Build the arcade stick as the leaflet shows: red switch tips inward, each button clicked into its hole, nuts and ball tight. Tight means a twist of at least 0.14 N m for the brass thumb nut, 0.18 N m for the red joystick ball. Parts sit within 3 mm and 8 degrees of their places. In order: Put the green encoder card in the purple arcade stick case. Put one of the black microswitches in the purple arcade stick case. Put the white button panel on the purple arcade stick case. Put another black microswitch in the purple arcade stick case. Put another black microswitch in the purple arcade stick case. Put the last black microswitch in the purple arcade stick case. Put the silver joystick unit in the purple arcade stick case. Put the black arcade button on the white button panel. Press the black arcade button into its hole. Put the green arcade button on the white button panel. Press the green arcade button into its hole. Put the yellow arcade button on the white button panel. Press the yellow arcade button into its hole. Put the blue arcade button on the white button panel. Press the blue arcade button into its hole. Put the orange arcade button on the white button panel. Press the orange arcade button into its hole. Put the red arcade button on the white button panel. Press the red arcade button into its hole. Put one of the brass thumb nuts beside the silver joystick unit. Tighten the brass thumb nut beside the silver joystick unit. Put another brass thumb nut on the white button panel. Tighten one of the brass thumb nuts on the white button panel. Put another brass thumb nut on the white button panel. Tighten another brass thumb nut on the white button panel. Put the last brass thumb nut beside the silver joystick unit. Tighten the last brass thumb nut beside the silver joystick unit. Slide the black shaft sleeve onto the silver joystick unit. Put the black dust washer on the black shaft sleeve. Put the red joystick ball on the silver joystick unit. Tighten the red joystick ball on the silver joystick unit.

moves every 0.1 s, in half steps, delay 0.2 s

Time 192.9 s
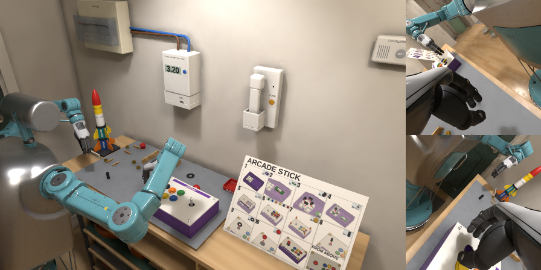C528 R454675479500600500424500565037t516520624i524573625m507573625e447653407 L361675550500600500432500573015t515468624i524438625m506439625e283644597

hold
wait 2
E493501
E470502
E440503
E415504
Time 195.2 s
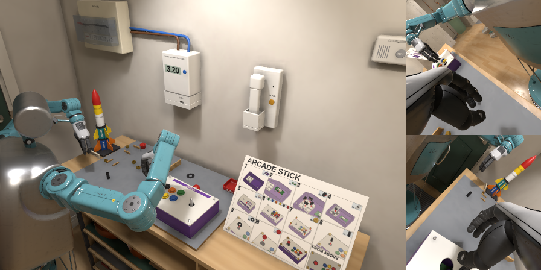C528 R447673503500600499435500576037t516520624i524573625m507573625e454649419 L361675550500600500432500573015t515468624i524438625m506439625e284644597

R468508608503520499500e521478572
R466510607503520499500
R469510607501520498500
R469514607500520500500
R469514607502520501500
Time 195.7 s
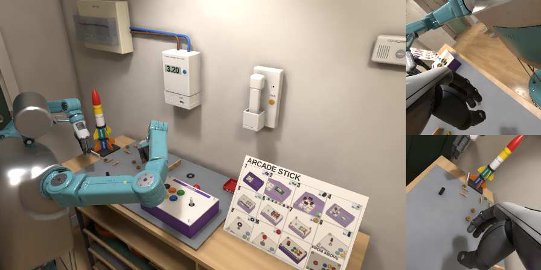C528 R438675528500600499448501586037t516520624i524573625m507573625e459643441 L361675550500600500432500573015t515468624i524438625m506439625e284644597

R468512608503520499500e495480589
R468512608503520499500i500501500e488478594
R469514607501520498500e481482593
R469518607501522498500e475490596
R469520607503522499500e468492597
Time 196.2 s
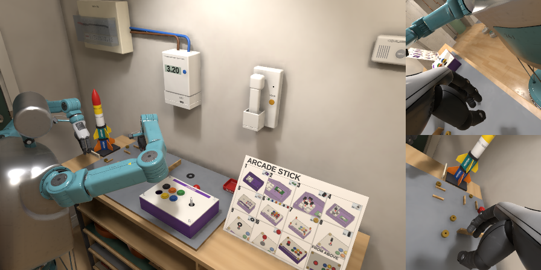C528 R430679557500600499464501593038t516520624i524573625m507573625e457639466 L361675550500600500432500573015t515468624i524438625m506439625e284644597

R469522607503520499500e461494593
R472520606501520498500
R472522606501520498500t499499500
R469524607503520499500
R470524605503520499500
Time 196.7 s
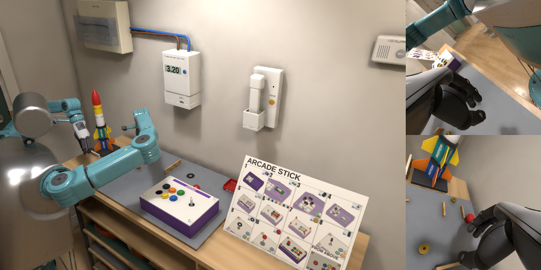C528 R421684585499600499482501598038t516520624i524573625m507573625e445638492 L361675550500600500432500573015t515468624i524438625m506439625e284644597

R474528598501518498500
R477530584501516498500
R485534558502512497500
R492532534504508498500
R498520515
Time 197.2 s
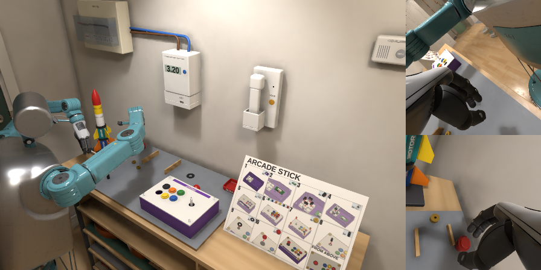C528 R414692608500600499497501600039t515520624i524574625m507573625e425645513 L361675550500600500432500573015t515468624i524438625m506439625e284644597

hold
R502502501
hold
R504502500
R513510501
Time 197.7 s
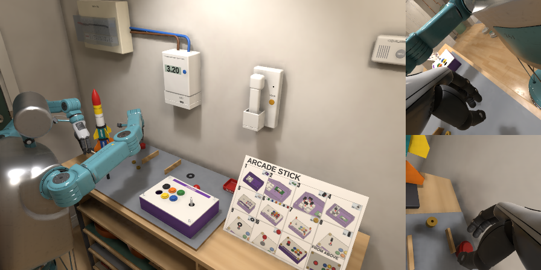C528 R413695610500600500499500600039t515520624i524574625m507573625e423646514 L361675550500600500432500573015t515468624i524438625m506439625e283644597

R521520503500502500500
R517528503
R506530501e499510502
R502520501
R500506500
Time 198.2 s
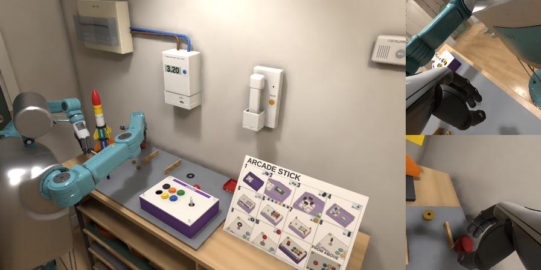C528 R417700611500600500499500600039t515520624i524574625m507573625e423649514 L361675550500600500432500573015t515468624i524438625m506439625e283644597

hold
Rt500502500i500499500m500498500
Rt500505500i500496500m500495500
hold
Rt500504500m500495500
Rt500503500i500497500m500495500
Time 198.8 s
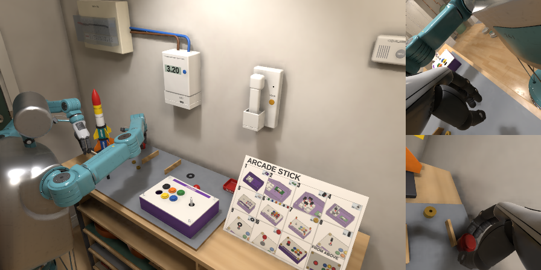C528 R417701611500600500499500600033t515523624i524571625m507570625e423649514 L361675550500600500432500573015t515468624i524438625m506439625e283644597

Rt500498500i500497500m499500500
Ri500497500m500501500
Rt500502500i500501501m500498500
Rt501508499i500499500m500496499
Rt501509499m500495499
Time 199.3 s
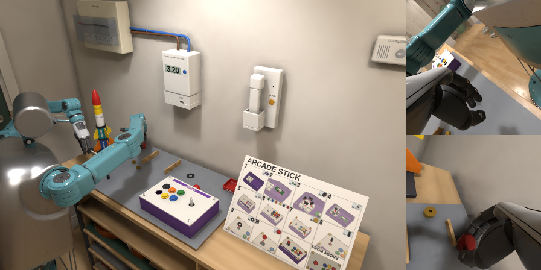C528 R417701611500600500499500600031t515522624i524568625m506568625e423649514 L361675550500600500432500573015t515468624i524438625m506439625e283644597

Rt500506499m500497499
Rt500506499m500496499
Rt500507498i499497499m500495498
Rt500508498
Rt500509498i499496499m500494498
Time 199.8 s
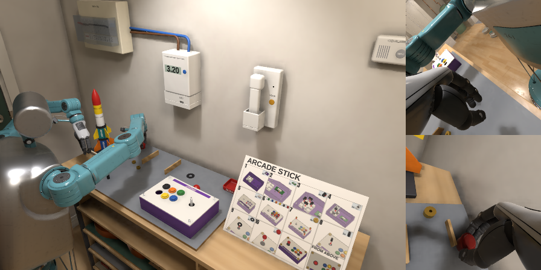C528 R417701611500600500499500600027t515525624i524568625m506567625e423649514 L361675550500600500432500573015t515468624i524438625m506439625e283644597

R500496500t500510498
R501474498i500496499
R504452489500496500500m500494498
R513448457500484500500
R522456425498472499500t500511498i499496499
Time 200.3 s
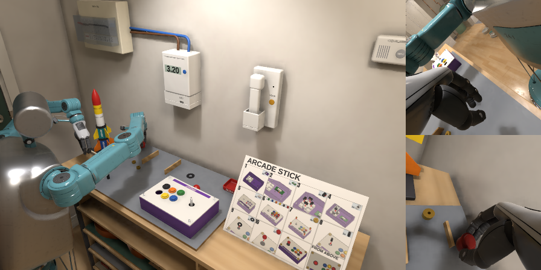C528 R417696610500600501498499600027t515525624i524568625m506566625e424647513 L361675550500600500432500573015t515468624i524438625m506439625e283644597

R530466407499464502500i499495499m500493498e587480421
R532470401499462502500t501513497
R533476397497462501500
R532478396497460501500
R532484396499460502500
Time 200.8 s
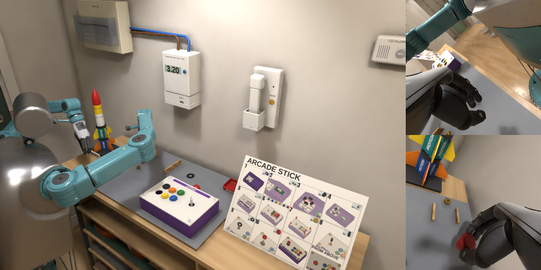C528 R426686583501600500465500594026t515525624i524568625m507566625e445643493 L361675550500600500432500573015t515468624i524438625m506439625e283644597

R533486399499460502500e541508420
R533486399497460501500
R531486398497460501500
R532488396497460501500
R533488397499462502500
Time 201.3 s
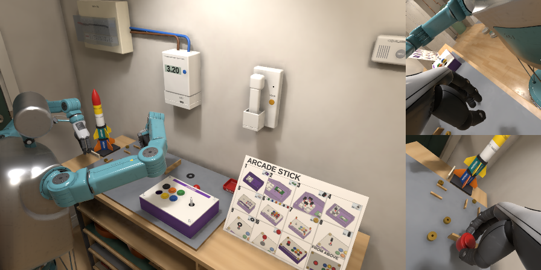C528 R433682559501600501437500578026t515526624i524568625m507566625e456645472 L361675550500600500432500573015t515468624i524438625m506439625e283644597

R533488399499462502500
R531490398497460501500e509500440
R531492398497460501500
R533494399497460501500
R533496397497460501500
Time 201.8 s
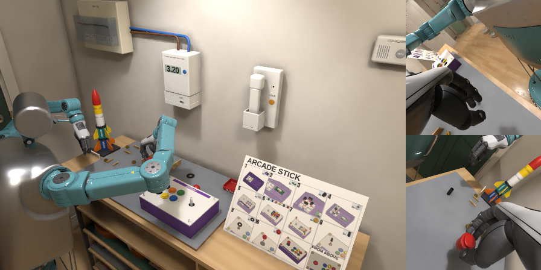C528 R442679532500600501414500551026t515526624i524568625m507566625e460647454 L361675550500600500432500573015t515468624i524438625m506439625e283644597

R533496399497460501500
R531496398497460501500
R532498399497462501500
R531504405497464501500e492500449
R528512415499466502500
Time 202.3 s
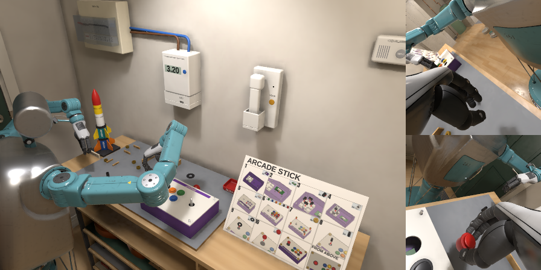C528 R452678502500600500401500514026t515526624i524568625m507566625e459650439 L361675550500600500432500573015t515468624i524438625m506439625e283644597

R519520439500476500500
R511528465498486499500
R504520484
hold
hold
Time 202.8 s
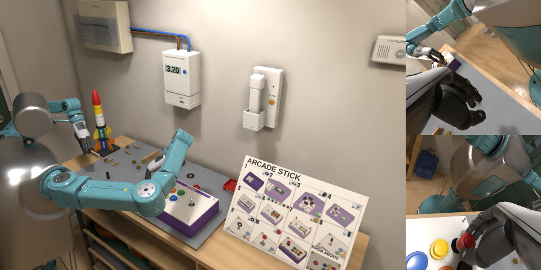C528 R455683491500600500400500499026t515526624i524568625m507566625e458651431 L361675550500600500432500573015t515468624i524438625m506439625e283644597

hold
R500504500
R500506500
R500512500m499492497
R499516502
R500516500
